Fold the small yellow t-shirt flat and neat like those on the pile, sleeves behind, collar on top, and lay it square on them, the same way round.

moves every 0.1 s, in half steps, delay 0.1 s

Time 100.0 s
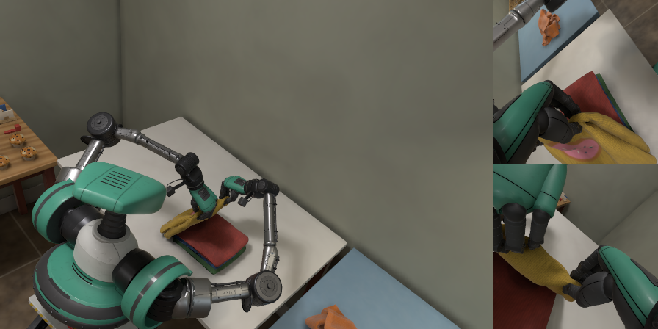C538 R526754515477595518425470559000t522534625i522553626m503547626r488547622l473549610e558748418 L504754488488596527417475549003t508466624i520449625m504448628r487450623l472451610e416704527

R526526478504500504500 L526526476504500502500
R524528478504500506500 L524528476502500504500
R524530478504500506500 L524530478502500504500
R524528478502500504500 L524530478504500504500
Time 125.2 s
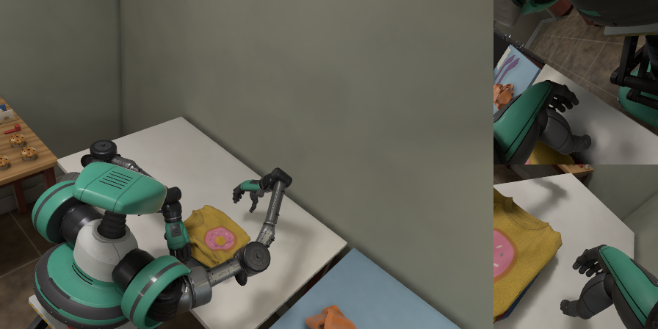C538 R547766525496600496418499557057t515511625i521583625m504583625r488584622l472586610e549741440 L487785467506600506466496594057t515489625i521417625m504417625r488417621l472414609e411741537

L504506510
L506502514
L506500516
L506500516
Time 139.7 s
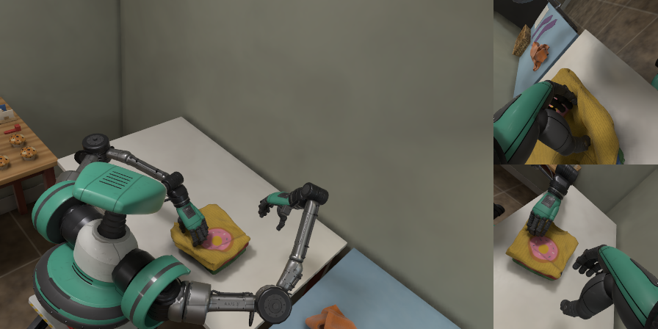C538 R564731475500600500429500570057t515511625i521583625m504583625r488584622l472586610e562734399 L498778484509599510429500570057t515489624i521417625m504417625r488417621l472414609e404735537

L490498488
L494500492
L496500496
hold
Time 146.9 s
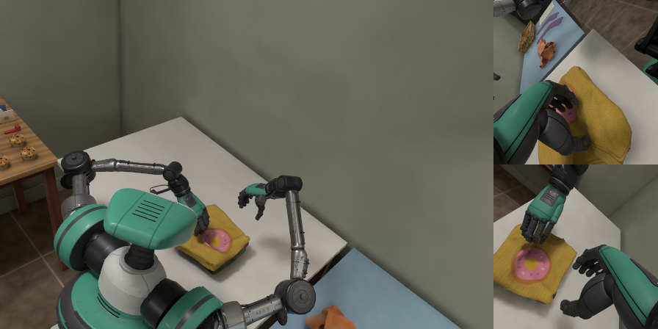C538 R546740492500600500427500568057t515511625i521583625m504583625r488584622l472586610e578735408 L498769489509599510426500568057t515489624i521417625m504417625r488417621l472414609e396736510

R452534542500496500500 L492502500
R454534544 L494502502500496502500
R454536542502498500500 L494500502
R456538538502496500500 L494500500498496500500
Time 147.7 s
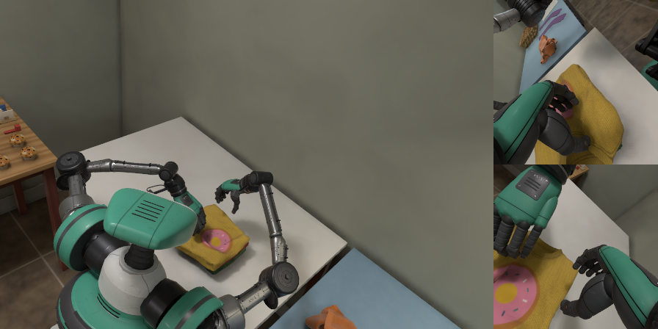C538 R527755510500600500423500564057t515511625i521583625m504583625r488584622l472586610e568739423 L495770490507599509423500564057t515489624i521417625m504417625r488417621l472414609e393736509

R464540524502498500500 L494500500
R466538520502496500500 L494500500500498500500
R470536516 L496500500498498502500
R474532514500498500500 L496500500
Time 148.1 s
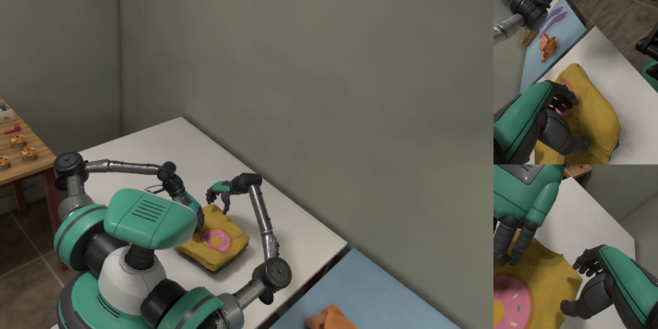C538 R520764516500600500422500562057t515511625i521583625m504583625r488584622l472586610e564743428 L494770490507599509422500562057t515489624i521417625m504417625r488417621l472414609e391737508

R478526512500498500500 L498500500500498500500
R488514508
hold
R500500498
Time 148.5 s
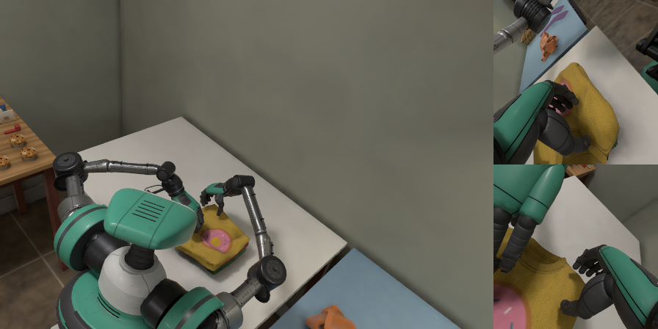C538 R515770518500600500421500561057t515511625i521583625m504583625r488584622l472586610e561745430 L494770490507599508421500561057t515489624i521417625m504417625r488417621l472414609e391737508

R500500498
L500500500
R502508498 L498508500
R504516496 L498516500
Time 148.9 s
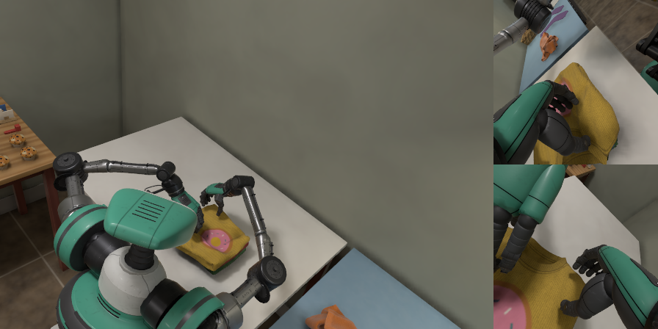C538 R516770518500600500421500561057t515511625i521583625m504583625r488584622l472586610e561745430 L494770490507599508421500561057t515489624i521417625m504417625r488417621l472414609e391737508

R504522494 L500518498
R504520494 L502518498
R504520494 L500520498
R504520494 L500520498
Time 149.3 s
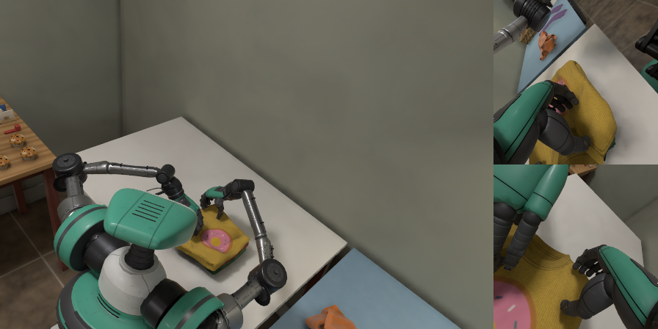C538 R516774517500600500421500561057t515511625i521583625m504583625r488584622l472586610e562748428 L494774490507599508421500561057t515489624i521417625m504417625r488417621l472414609e390738507

R504520494 L500518498
R504520494e508504492 L500516498
L500510500
L500504500
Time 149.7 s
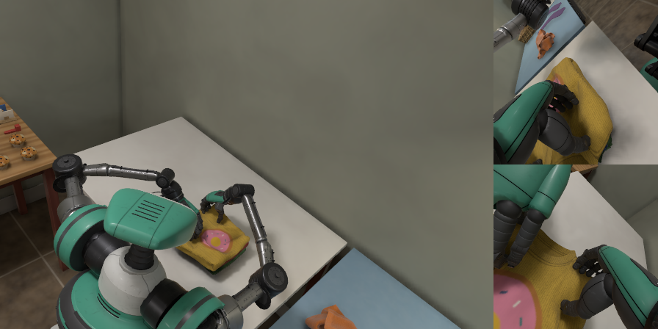C538 R517778516500600500421500561057t515511624i521583625m504583625r488584622l472586610e564749427 L494778489507599508421500561057t515489624i521417625m504417625r488417621l472414609e390739507

R502508498
hold
Rt501498500
Rm500501500 Li501500501
Rt502497500
Rt502501500i500497500m500498500r500498500l500499500 Lt500497501i500503501m500502500r500502500l500503500
Rt501504500i500494500m500495500r500495500l500496500 L502500500t500494501i500504500m500505500r500505500l500506500
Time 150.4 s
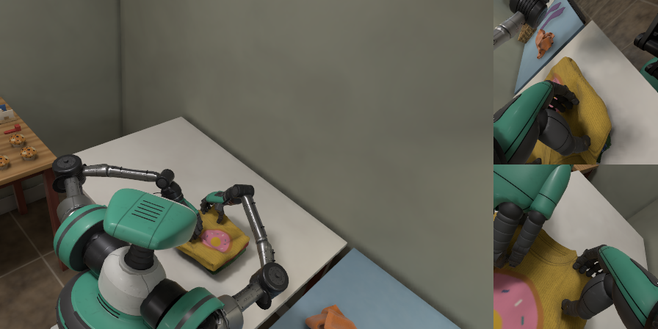C538 R517778516501600500421501561056t514512624i521583625m504583625r488584622l472586610e564749427 L493778489507599508421500561057t515489624i521417626m504417625r488417621l472414609e390739507

R504506498t501505500 L504500498m500505500l500506500
R506506496i500495500m500495500r500495500l500497500 L504500498t500496500i500505500m500505500r500505500l500506500
R506506496t501504500i500495500m500495500r500495500l500497500 L504500498t500496500i500506500m500505500r500505500l500506500
R506506496t501504500m500495500r500495500l500497500 L504500498t500496500i500506500m500505500l500506500
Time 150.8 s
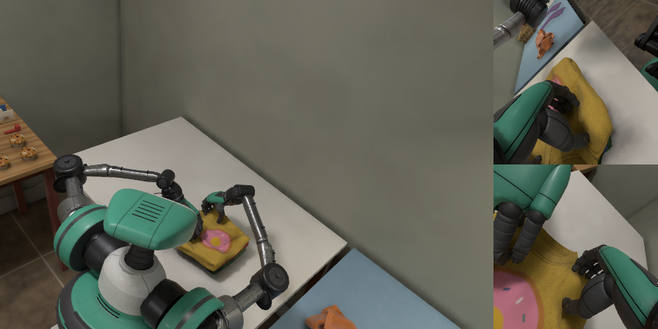C538 R518778516501600500421501561048t514515624i521577625m504579625r488579622l472581610e564749426 L494778489507599508421500561047t515484625i521421626m504422626r488422621l472421609e390739507

Rt501504500i500496500m500495500r500494500l500497500 L506502498t500496500i500507500m500505500r500505500l500506500
R504506498t501503501i500496500m500495500r500494500l500497500 L506502498t500495500i500508500m500506500r500504500l500505500
R504506496t501503501i500496500m500495500r500494500l500497500 L504502498t500495500i500508500m500505500r500504500l500505500
R506506496t500503500i500496500m500495500r500494500l500497500 L502500498t500494500i500509499m500506500r500504500l500505500
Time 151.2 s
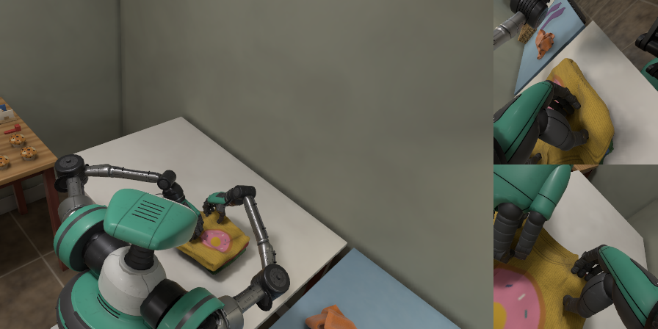C538 R519778515501600500421500561038t515519624i521572625m504573625r488572622l472578610e565749426 L495778488507599508421500561036t515479625i521427626m504429626r488428621l472429609e392739508

R506508496t501504500i500496500m500495500r500494500l500496500 L504502498t500494500i500509499m500506500r500504500l500505500
Rt501504500i500496500m500495500r500494500l500496500 L504502498t500493499i500509499m500506499r500504500l500505500
R504506498i500496500m500495500r500494499l500496500 L504502498t500494500i500507500m500506500r500504500l500505500
R506506496t501504500i500496500m500494500r500494499l500495500 L504500498t500494500i500506500m500505500r500504500l500505500
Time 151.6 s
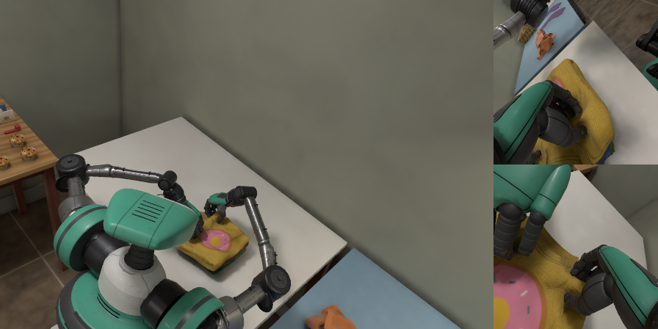C538 R519778514501600500421500561029t514523624i521567625m504567625r488565622l472573610e566749425 L496778488507599508421500561020t515472625i521437626m504436625r488433621l472436609e392739508

R506508496t501504500i500495500m500494500r500494500l501495500 L504500496t500495500i500506500m500505500r500504500l500505500
R506508496t500504500i500495500m500494499r500495500l501494500 L506500496t500493499i500507499m500505499r500504500l500505500
R506508496t500504500i500495500m500494499r500494500l500494500 L506502498t500493499i500508499m500505500r500504500l500505500
R506508496t500504500i500494499m500494499r500494499l500494500 L504502498t501493499i500507499m500505500r500504500l500505500
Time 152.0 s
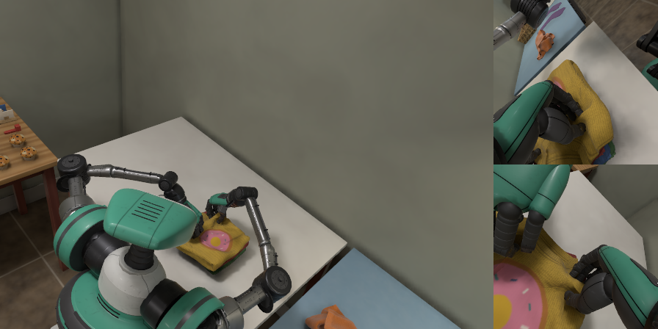C538 R520778514501600500421500561021t515526624i521563626m504561626r487558622l473566610e566750424 L497778487507599509421500561008t514467625i521444626m504443625r488438621l472442609e393739509

R506508496t500505500i500493499m500494499r500494499l500494500 L504502498t501494500i500506499m500504500r500504500l500505500
R506508496t500505500m500494499r500494500l500494500 L504502496t501494500i500507499m500505500r500504500l500505500
R506508496t500505500i500495500m501494500r500494500l500494499 L506502496t501498499m500505500r500504500l500504500
Rt500501500i500494500m501494500r500494499l500494499 Lm500505500r500504500
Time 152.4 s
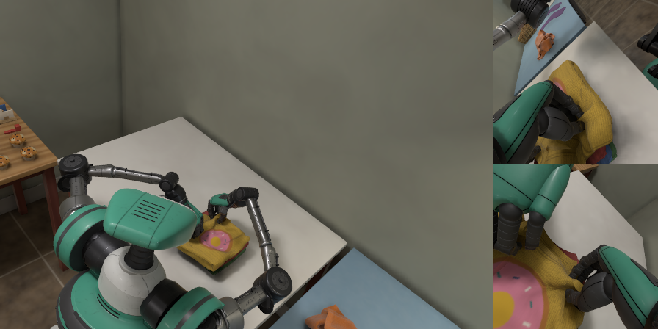C538 R521778513500600500421500561013t515530624i521558626m503556626r487552622l472559610e567750423 L497778487507599509421500561001t514464626i522448626m504448625r488443621l472448609e394739509

Ri500493500m500493499l500494500 Lt502479493i498509496m500503497r500509500
Ri500491499m500497499r501497499l500495500 Lt504463485i497516493m501506496
Rt501517496i499489496m500494497l501496500 Lt507452475i497523488m501509494
Rt503533488i498482492m501490495
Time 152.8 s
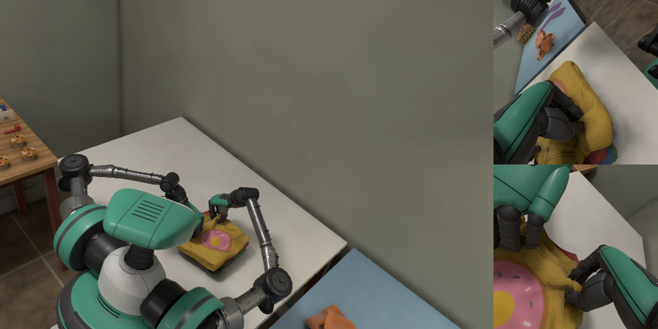C538 R521778513500600501421500561011t515528625i521555627m503553627r487549622l472551609e567750423 L498778486507599509421500561000t514463625i522449626m504450625r488451622l472451609e395739510

Rt505545477i498476487m501486492l500499500 Lm500512493
Rt506543478 Li496525487
Ri502475488m503486493
Rt506542479m504485493
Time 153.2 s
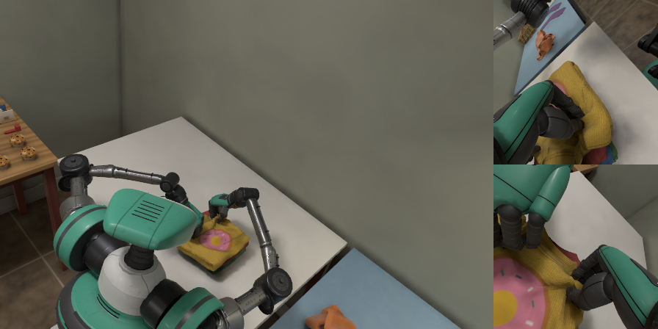C538 R521778513500600501421500561006t515533624i520555626m501553626r487549623l472549609e567750423 L498778486507599509421500561000t514461625i522449626m505449626r488453621l472451609e395739510

R504508498t505542478i498473487
Rt505542478m503484492r502492496
Rm498483491
hold
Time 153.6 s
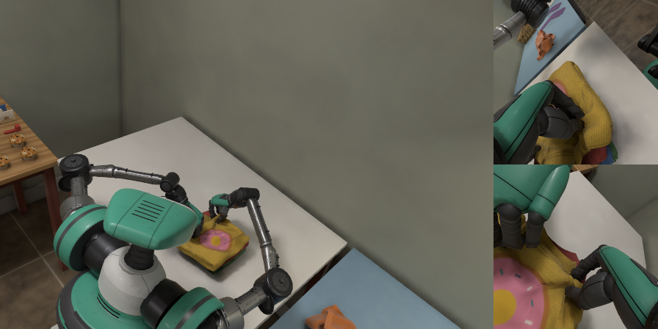C538 R521778513500600501421500561006t517533624i522555627m506554627r487549623l472549609e567750423 L498778486507599509421500561000t515461625i522449626m504449626r488453621l472451609e395739510

Rt504543478i497472487m504484492r501495497
hold
Ri497471486
Rt505544477m503483491
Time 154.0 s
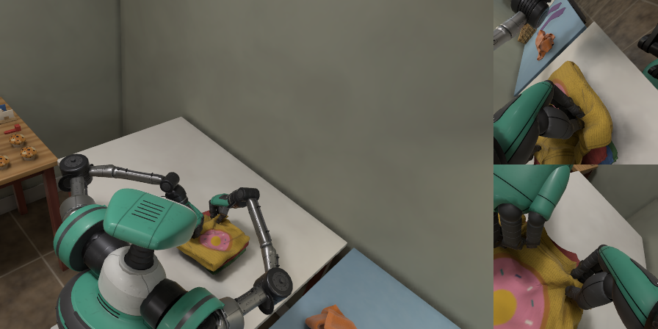C538 R521778513500600501421500561005t516533624i521555627m502552627r488547621l472549609e567750423 L498778486507599509421500561000t515461625i522449626m504449626r488453621l472451609e395739510

hold
R502506498 L500498500
R504500498t504544477 L502492500
R504492498 L502486500e502488500
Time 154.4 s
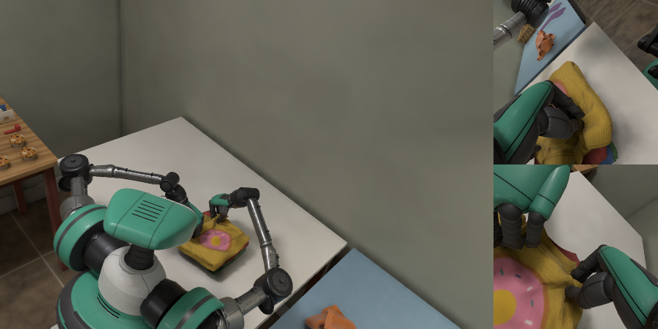C538 R521778513500600501421500561005t517533625i521555627m504552627r488547621l472549609e567750423 L498778486507599509421500561000t515461625i522449626m504449626r488453621l472451609e395739510

R504484498 L504480498
R504476498 L504476496
R504474498 L502476498t506457475
R504472500 L502474500
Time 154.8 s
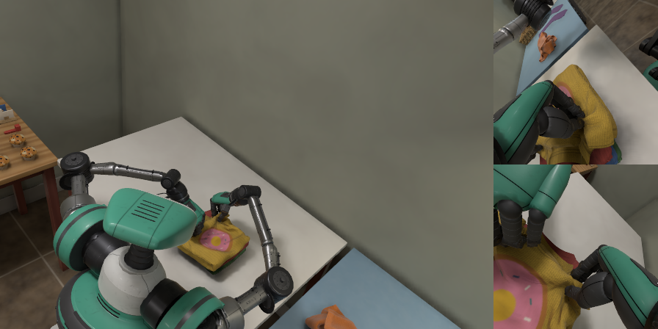C538 R522774512500600500421500561005t517533625i521555627m504552628r488547621l472549609e567748423 L499774486507599509421500561000t515460625i522448626m504449626r488453621l472451609e396737510

R502472500i497471486 L504474498
R502476498 L504476498
R502480498 L502480498
R502484498 L502488498
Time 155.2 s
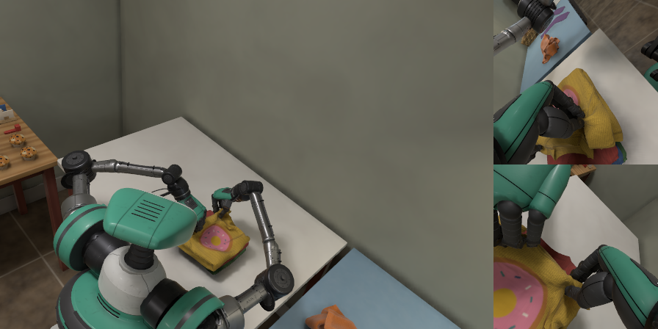C538 R523769512500600500421500561005t517533625i522555627m504552627r488547621l472549609e567746424 L499769486507599509421500561000t515460625i522448626m504449626r488453621l472451609e397736510

L500494500
L500498500
hold
hold
hold
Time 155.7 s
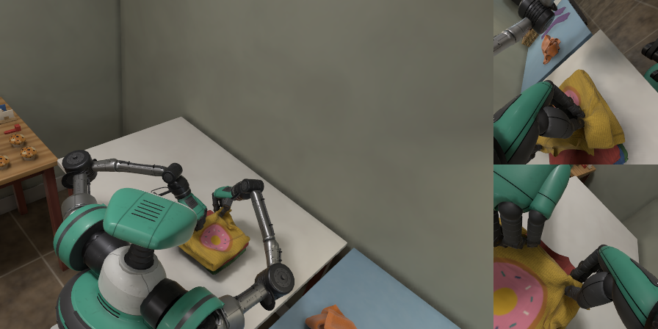C538 R523767512500600500421500561005t517533625i522555627m504552627r488547621l472549609e567745424 L500767486507599509421500561000t515460625i522448626m504449626r488453621l472451609e398735511

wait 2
R500494500498500498500 L500494498496500496500
R500488500496500494500 L502488498494500492500
R502482500494500492500 L502484498492500488500
R502482498492500490500 L504482496490500486500
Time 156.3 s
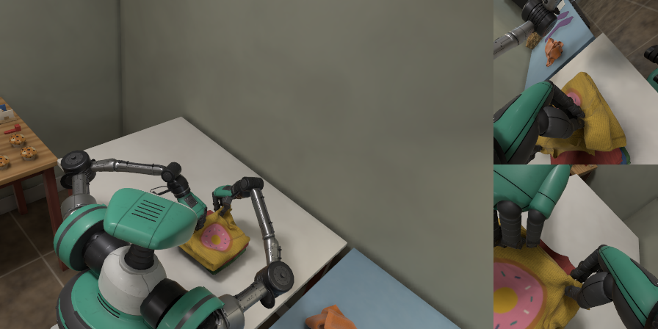C538 R523766512503600498421503561005t517533625i522554627m504552627r488547621l472549609e566743425 L500766485510599506421505561000t515460625i522448626m504449626r488453621l472451609e397736510

R502478498492500490500 L504480496488500484500
R502478498492500488500 L504478496488500484500
R504478498492500488500t504545476 L504478496488500484500
R504478498492500488500 L506478496488500484500
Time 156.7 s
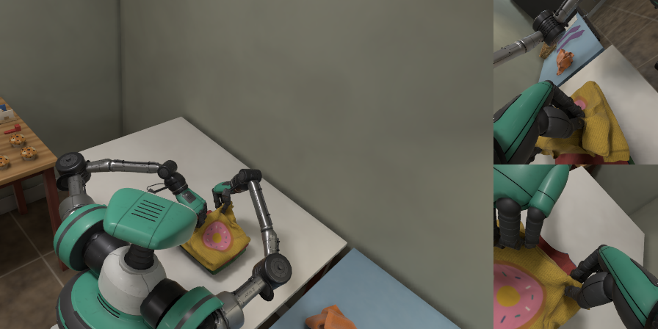C538 R524761511511599492422513561005t517533625i522554627m504552627r488547621l472549609e564738428 L501761484522598497423519560000t515460625i522448626m504449626r488453621l472451609e393737509

R502478500492500488500 L506480496488500484500
R502478500492500490500 L504482496488500484500
R502482498494500490500 L502484496490500486500
R502486498496500492500 L504486498492500490500
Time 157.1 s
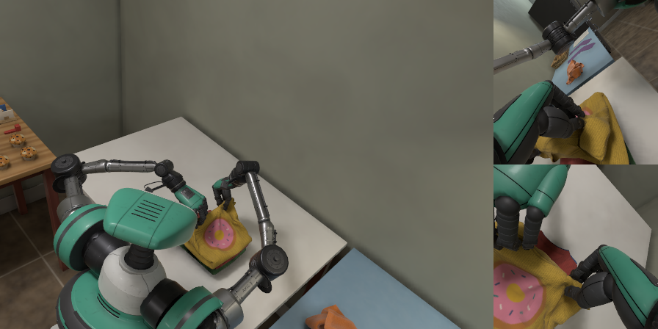C538 R525757511518597486423523560005t517532625i522554627m504552627r488547621l472549609e560733431 L503757483533594488426533558000t515460625i522448626m504449626r488453621l472451609e389738507

L502492500496500494500
R502498500498500498500 L500498500
R500500500
hold
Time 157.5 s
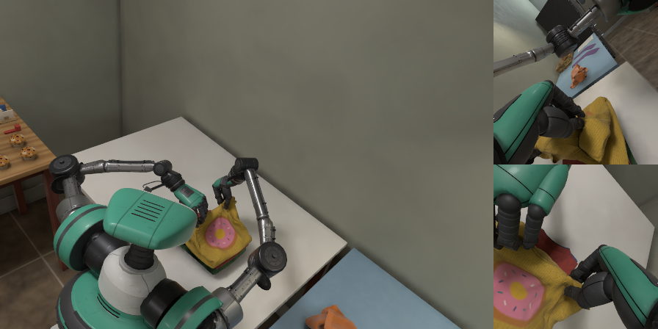C538 R526756511521597484424526559005t517532625i522554627m504552627r488547621l472549609e559731432 L503756483536592486427538557000t515460625i522448626m504449626r488453621l472451609e388739506

hold
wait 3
R498500500502500504500 L500500500500500502500
R498502502504500506500 L498502502502500504500
R498504504506500508500 L496504502
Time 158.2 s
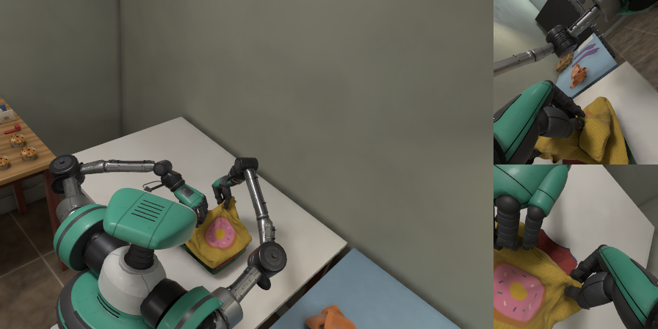C538 R525756511520597485423525559005t517532625i522554627m504552627r488547621l472549609e559731432 L503756483536592486427537557000t515460625i522448626m504449626r488453621l472451609e388739506

R496506504506500508500 L494506502504500504500
R494510504506502510500 L494506504504500506500
R492514502508502510500e516516488 L494508504504500506500
R494516504510500512500e518518486 L494510504504500506500
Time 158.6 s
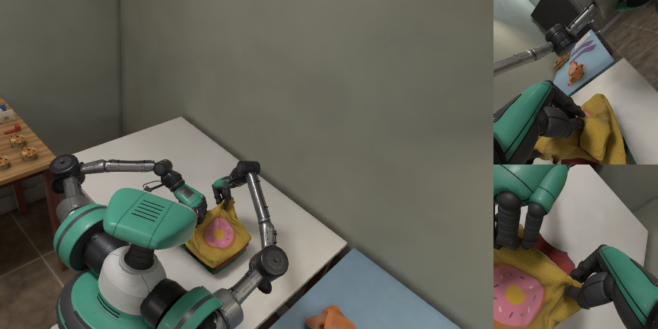C538 R524757512514598489422518560005t517532625i522554627m504552627r488547621l472549609e561734431 L502757484533594488426533558000t515460625i522448626m504449626r488453621l472451609e389739506

R494520504508500512500 L492512504504500506500
R494522504508500512500 L492512504504500506500
R492524504510500512500 L492514506504500506500
R492526506508500510500 L492514506504500504500
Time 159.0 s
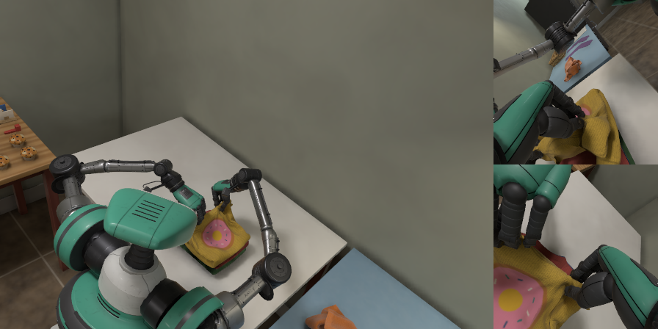C538 R523762513505600496421507561005t517533625i522554627m504552627r488547621l472549609e564739428 L501760485529595491424528559000t515460625i522448626m504449626r488453621l472451609e388739506

R494528506504500508500 L494516506
R492530506502500504500 L492518504
R492532504 L492518504
R492532504 L494518504
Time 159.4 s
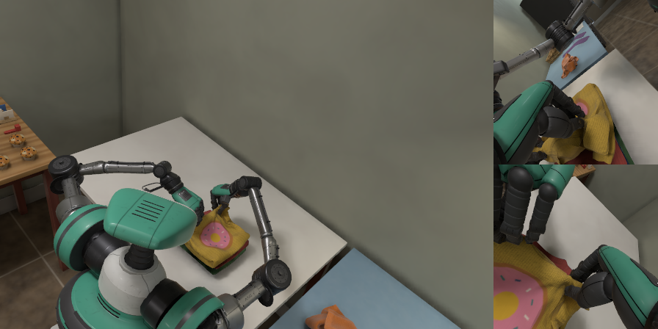C538 R521768515500600500421500561005t517533625i522554627m504552628r488547621l472549609e565744427 L499763486527596492424526559000t515460625i522448626m504449626r488453621l472451609e387739506

R494532504 L494518504
R496528504 L494516504e490496494
R496524502 L496512502
R498514500 L498506502
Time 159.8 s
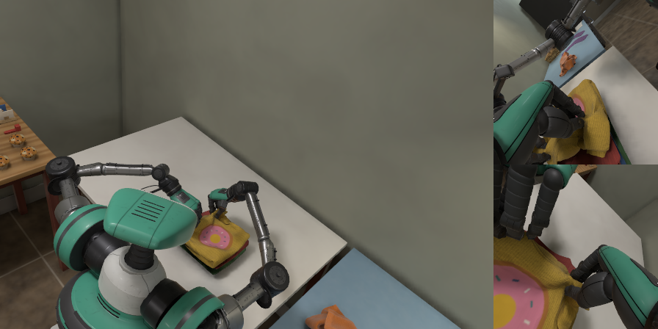C538 R520775516500600500421500561005t517533625i522554627m504552628r488547621l472549609e564748427 L498767487527596492424526559000t515460625i522448626m504449626r488453621l472451609e385740504

hold
R500502500
hold
Rt503544478r501497498
Rt501531487i498484493m500494495r499506501l497508502
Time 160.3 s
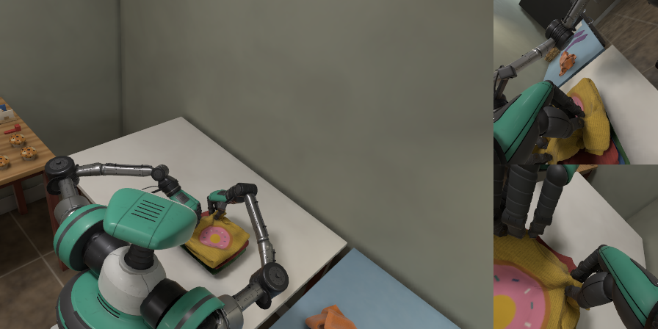C538 R519776516500600500421500561005t517533625i522554627m504552628r488547621l472549609e564749427 L498768487527596492424526559000t515460625i522448626m504449626r488453621l472451609e385739504

Rt498503498i500509500m499514499r499518502l497520502
Rt498480500i500521500m500527498r499527501l501531500
Rt498475500i500524498r501528499
Rt499475499i500521497m501516498r501517498l502513498
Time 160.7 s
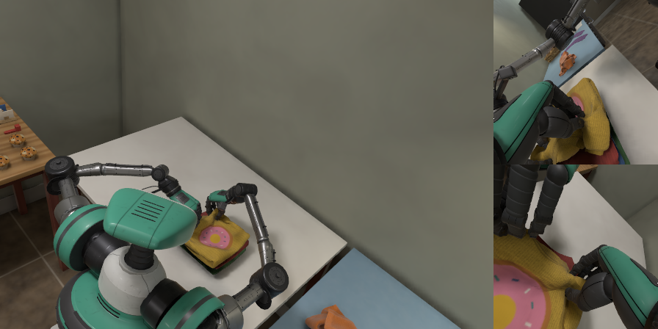C538 R519777516500600500421500561031t515525625i521569627m504572626r487570623l470575611e564749427 L498768487527596492424526559000t515460625i522448626m504449626r488453621l472451609e385739504

Rt500484498i500509498m500506499l501506499
Ri500502500m500502500
Ri500498501
R498498502t500499500
